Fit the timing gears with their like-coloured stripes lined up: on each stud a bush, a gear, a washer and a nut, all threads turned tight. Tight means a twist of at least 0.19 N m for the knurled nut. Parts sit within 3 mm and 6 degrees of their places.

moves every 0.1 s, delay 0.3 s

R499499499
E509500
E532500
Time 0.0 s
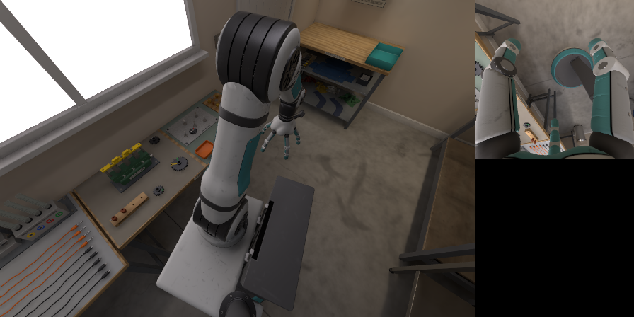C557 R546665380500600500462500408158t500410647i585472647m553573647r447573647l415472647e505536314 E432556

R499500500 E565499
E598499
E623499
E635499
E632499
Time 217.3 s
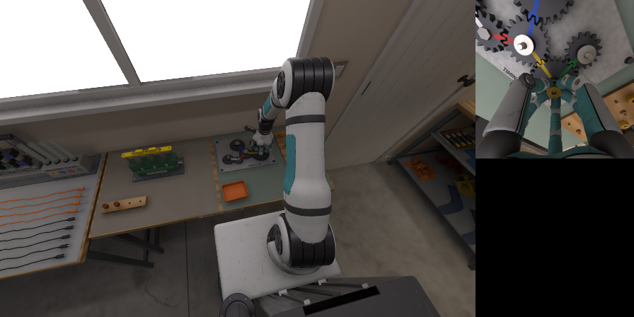C556 R532703398501600500600499499019t500481646i517495646m511513645r492515646l482497646e534560335 E488556

R498498499500513500500i480509487m486488489r507480488l521499488
R498498499500509500500
R498498499500509500500i480510487r507479488l521497489
R498498499500510500500m484489489
R498499499500510500500
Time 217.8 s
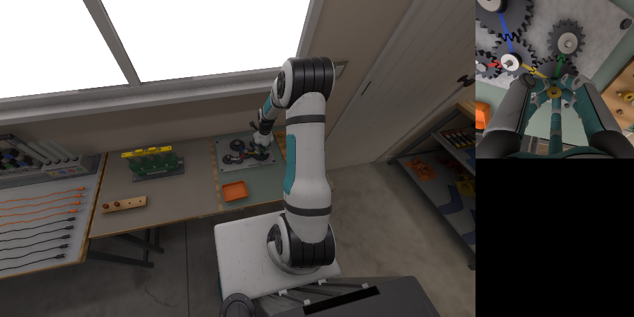C556 R532703398500600500593500463019t500481646i517494646m512512645r493516646l482498646e534560335 E488556

R498499499500509500500t500514492i480511486r506478487l522496488
R498498499500509500500
R499498499501509500500
R499498499501510501500i480512486m483490489r505478487l522495488
R498498499500510501500
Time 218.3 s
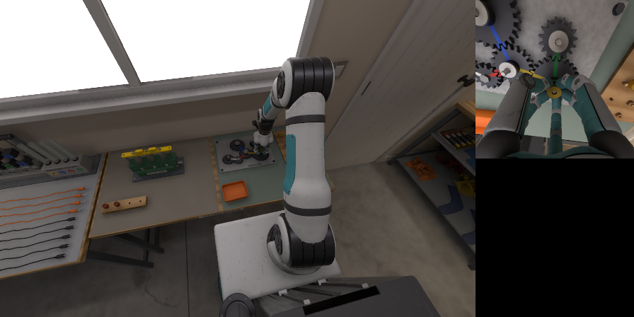C556 R531703398501600500585499448019t500481646i517494646m512513645r493516646l482497646e534560335 E488556

R498498499500509500500
R500499499500499500500i480512486r504477488
Rm482490489r503477488l521500488
Rl520501489
hold
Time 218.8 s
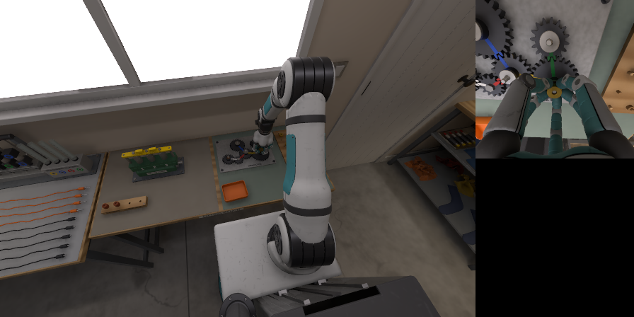C556 R532703398500600500577500436020t500481646i517495646m512513646r494516646l483494646e534560335 E488556

hold
Rt500511494i484508490m488490492r505482490l517502491
Rt500504498i494503497m494497497r501493497l507501497
Rt500499500i500499500m500501500r499500500l500499500
Rm500501500r499500500l500499500
Rt500499500i500500499r499500500l499499500
Ri500500499m500501499
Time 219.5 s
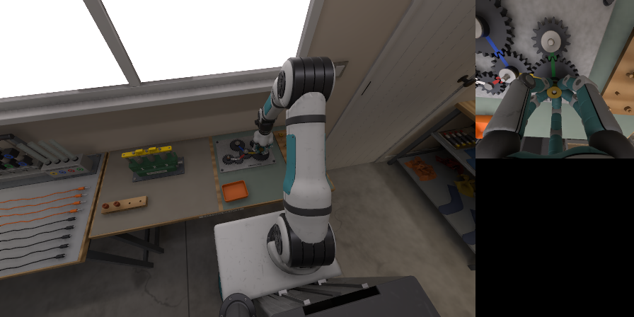C556 R532703398500600500579500439021t500480646i518496646m513513646r493517647l482494646e534560335 E488556

Rt500498499i502500499m500502499r498501499l498499499
Rt500496499i503500499m501503499r497502499l497499499
Rt500497500i503500500m501503500
Rt500499500i502499500
R501498499t500500501i502498501m501502501r497502501l499500501
R501493499i501498501m500502501r496501501l499500501
R502487500t500499501i501498501m500502501l499500501
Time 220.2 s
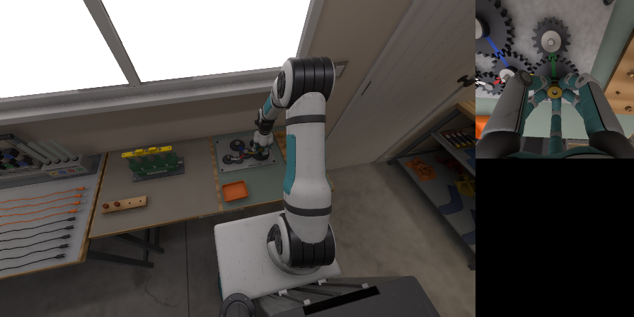C556 R532703398500600500579500439029t500476646i522495646m514517645r490519646l478492645e534560335 E488556

R509485502
R518485505500499500500r499500500
R531489510m500501500
R543494514500499500500
R549498516500498500500
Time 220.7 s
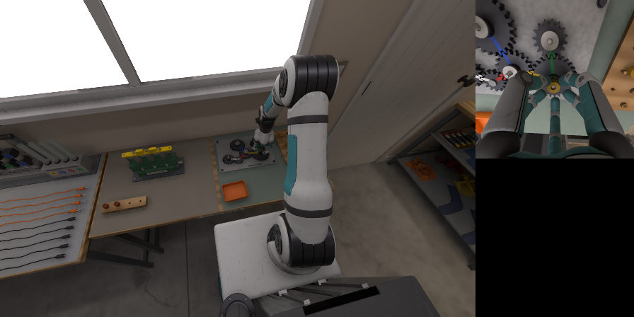C556 R534698399500600500579500439033t500476647i523493647m514519646r486520647l477492646e536557333 E488556

R551499516500498500500
R552499516500498500500
R551500516500498500500
R548501516501498499500
R543502514501498499500
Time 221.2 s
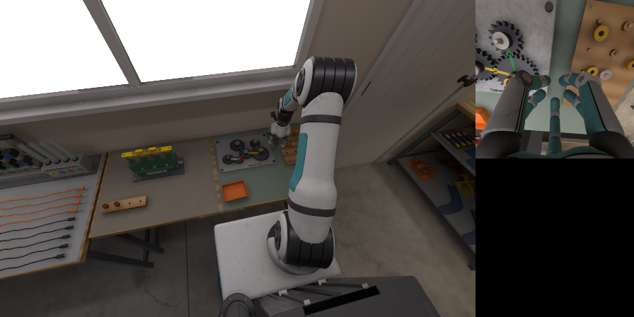C556 R559696407499600500581500442033t500475647i523493647m514520646r486520647l477492646e549562336 E488556

R530504509
R517506505500499500500
R507504502
hold
hold
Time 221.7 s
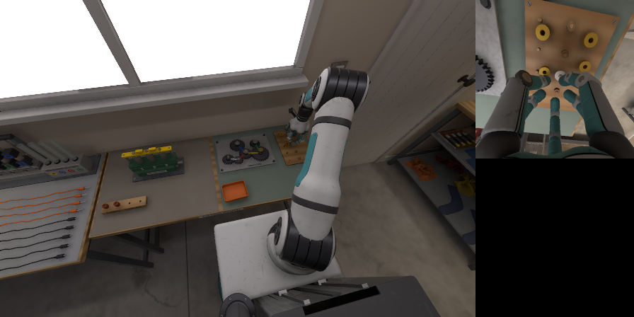C556 R580698414499600500583500444033t500475647i523493647m515520646r486520647l477492646e558570340 E488556

hold
hold
hold
R499499499
hold
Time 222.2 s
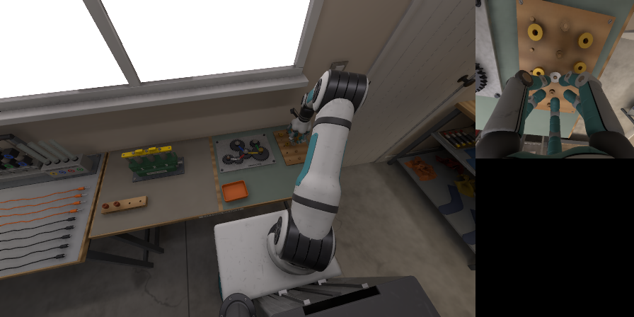C556 R582698415500600500583500445033t500475647i523493647m515520646r486520647l477492646e559570340 E488556

R499499499
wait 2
R500504499
R500510499
R500515499
R500518500
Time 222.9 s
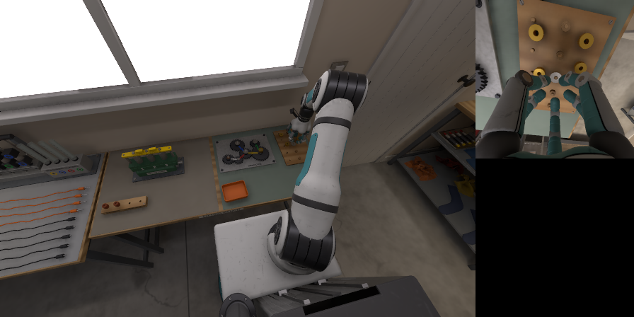C556 R581699415500600500583500445033t500475647i523493647m515520646r486520647l477492646e559571340 E488556

R500518500
R500515499
R500511498
R500507499
R500503499
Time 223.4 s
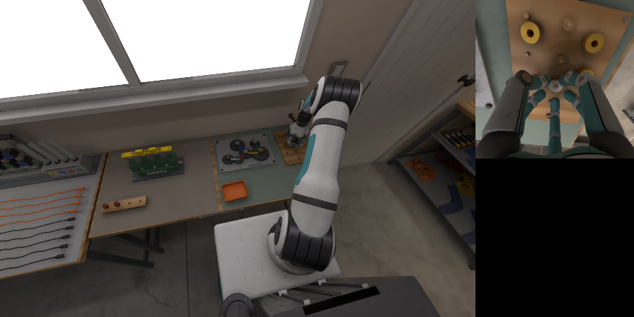C556 R581709415499600500583500445033t500475647i523493647m515520646r486520647l477492646e560577343 E488556

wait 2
Rt500502500i498500500m499499500r501498500l501501500
Rt500505500i495501500m497497500r503496500l504502500
hold
Rt500505500i495502500m497496500r503495500l505502500
Rt500505500i499500500m501500500r503495500l505502500
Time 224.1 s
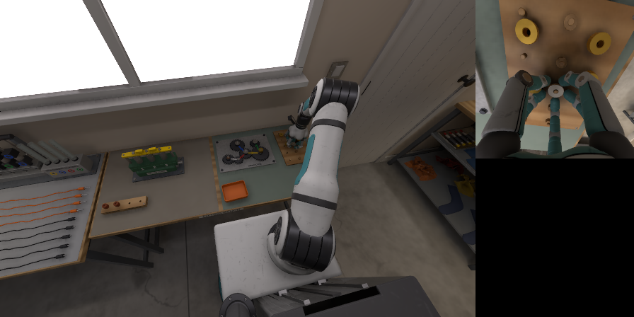C556 R581711415500600500583500445032t500476647i523493647m514519646r486520647l477492646e560578344 E488556

Rt500500499i500500499m501500500r500499499l505502500
Rt500504497i493502496m496495497r504494496l505502497
Rt500507495i487504493m492490494r507491493l509503494
Rt500508496i486505493m492489494r507490494l509503494
Rt500507497i487504494
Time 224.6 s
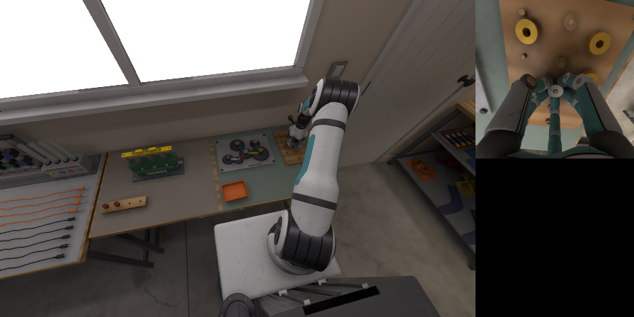C556 R581711415500600500583500445026t500480647i521493647m513518647r488517647l482494648e560578344 E488556

Rr507491495
Rm494490495
hold
R500498499
R500493499
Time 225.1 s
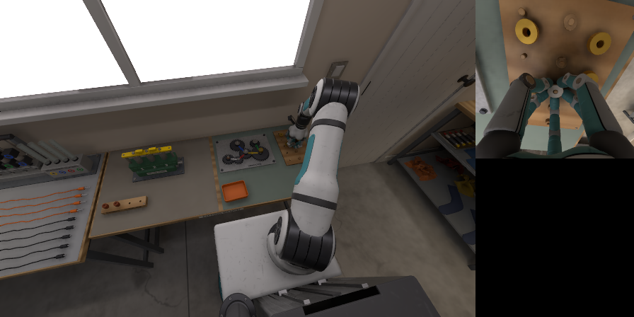C556 R581711415500600500583500445023t500481646i519493647m512517646r489515646l483494646e560578344 E488556

R499487499
R495477498
R490470496
R479472493
R467478490i488505494r508492495
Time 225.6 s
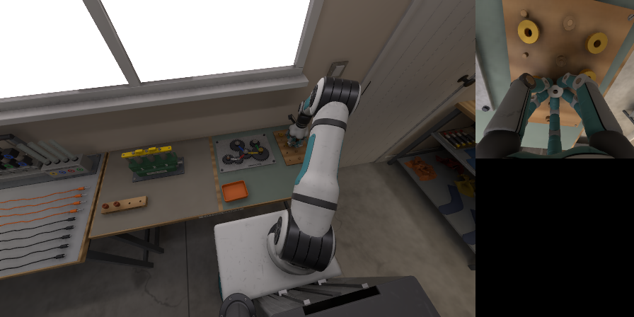C556 R581707415500600500583500445023t500481646i519493647m512517646r489515647l483494646e559574342 E488556

R458486487
R453493486
R452498486500500500500
R452499485
R452499485
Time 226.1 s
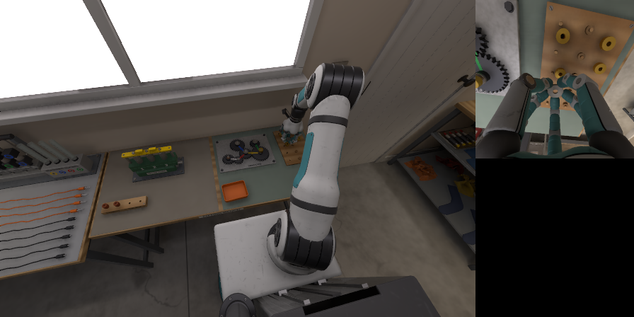C556 R565696410500600500583500445023t500481646i519494647m512517647r489516647l483494646e549562337 E488556

R452499486
R452500485m495489494
R452499485
R452499486
R453499486
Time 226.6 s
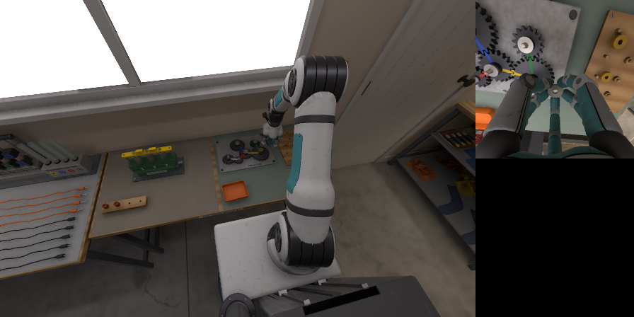C556 R538696403500600500583500445023t500481646i519494647m512517647r489516647l483494646e536557333 E488556

R453499486
R452499485
R452499485
R454500486
R458504487
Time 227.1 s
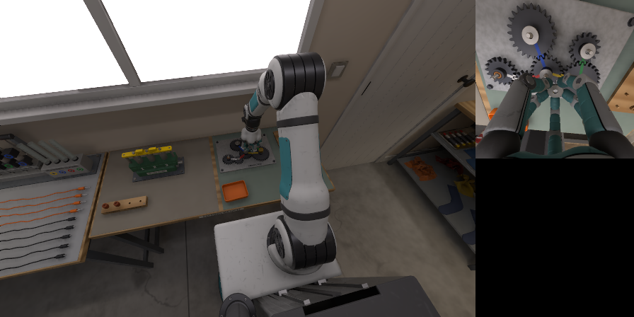C556 R510696396500600500583500445023t500481646i520494647m512516646r489516647l483494646e523556330 E488556

R464507489i487505493m493489494r508491494l509503495
R477508493
R490508496
R498505498
hold
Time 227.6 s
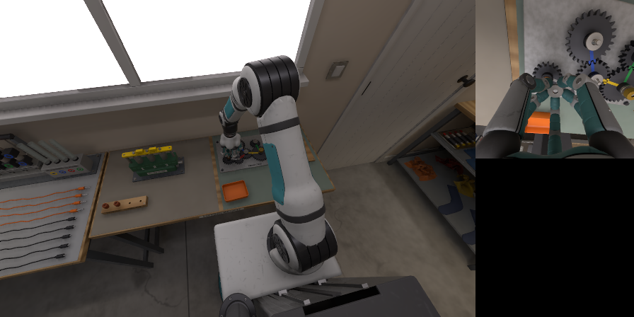C556 R487698390501600500583500445023t500481646i520494647m512516646r489516647l483494646e512558329 E488556

hold
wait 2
R502499500
hold
R502499499
hold
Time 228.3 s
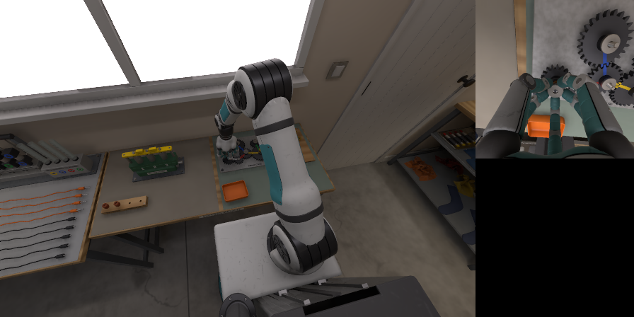C556 R486700389500600500583500445023t500481646i520494647m512516646r489516647l483494646e511559329 E488556

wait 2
R502501499
R502503499t501507497i486505493m492489493l509502495
R502504499
R501504499
R501504499
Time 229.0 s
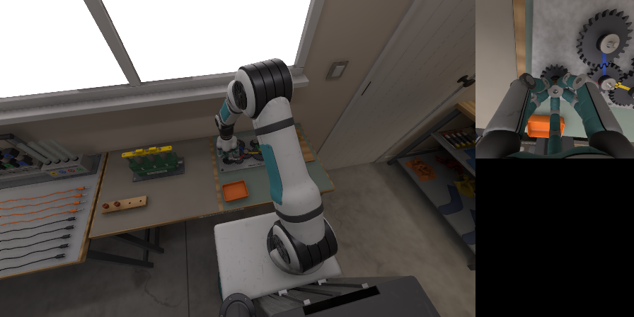C556 R486701389500600500583500445023t500481646i520494647m512516646r489516647l483494646e511559330 E488556

R501503499
R501503500
R501504500
R501504499
R501503499
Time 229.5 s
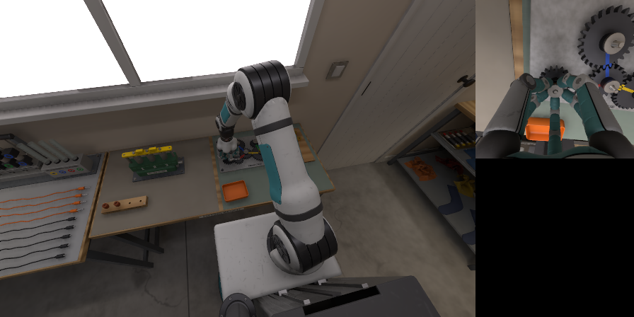C556 R486703389500600500583500445023t500481646i519494647m512516646r489516647l483494646e511560331 E488556

R501503499
R501503500
R501502500
Rt501508496i485505492m493488493l509504495
Rt501509495i484505491m492487492r509490493l511504494
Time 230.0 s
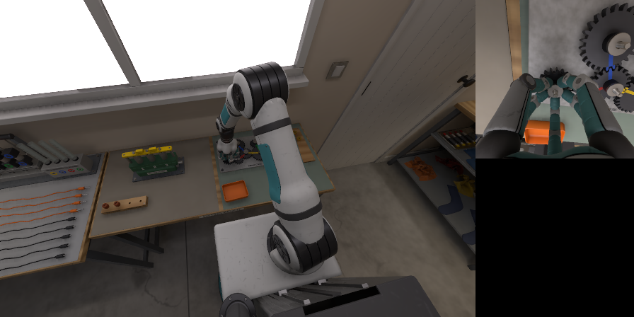C556 R486706389500600500583500445023t500481646i519494647m512517646r489516646l483494646e510562332 E488556

Rt501510495i483506490m492485491r510489492l512505493
Rt501507496i487504493m494489493r508491494l509503495
Rt500502499i496502498m498496498r503497498l503501498
Rt500499500i501500500m500501500r500501500l500499500
Rl499500500
Rt500499500i501500500m500501500r500501500l499500500
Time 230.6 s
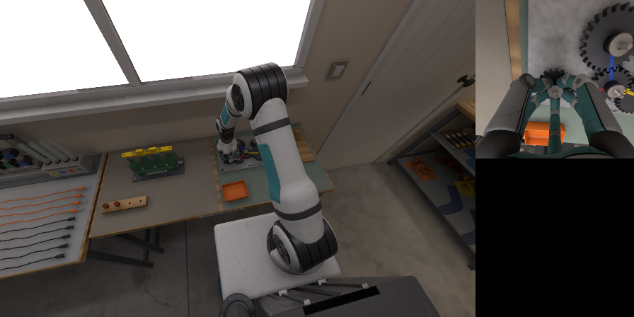C556 R486706389500600500583500445024t500481646i520493647m512517646r489516647l482494646e510562332 E488556

Rt500499500i501500500m501500500r499500500l499500500
R501499499t500497500i503499500m502502500r498502500l497499500
Rt500496500i504499500m503503500r497503500l496499500
Ri503499500l497499500
Rm501501500l498499500
R501498499t500499500l498499500
R501493499t500499500
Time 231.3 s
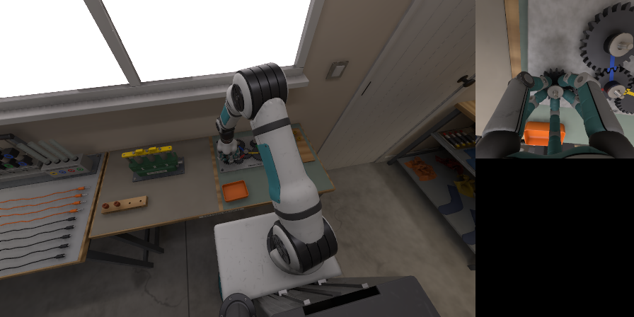C556 R486706389500600500583500445032t500477646i523492647m514520646r486519647l478493646e510562332 E488556

R501486500
R503480500500497500500
R507477501500493500500
R518481508500485500500
R529488514500476500500
